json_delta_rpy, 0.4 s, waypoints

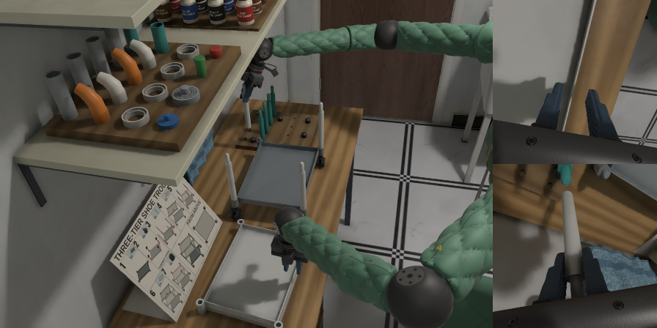R 1039 -245 264, 34 27 -90, -64 77 -1, 20. L 697 393 89, -1 0 -100, -100 7 1, 30. Base. Camera 446 1260 1298, 29 -70 -65, -95 -30 -10

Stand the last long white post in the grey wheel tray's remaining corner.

{"right": {"position": {"x": -64.7, "y": 39.5, "z": 10.9}, "rotation": {"roll": 0.2, "pitch": 0.5, "yaw": 5.9}, "grip": 0.00}, "left": {"position": {"x": -0.4, "y": -0.5, "z": 0.5}}, "base": {"forward": 0.1, "left": 0.0, "turn_left": 0.0}}
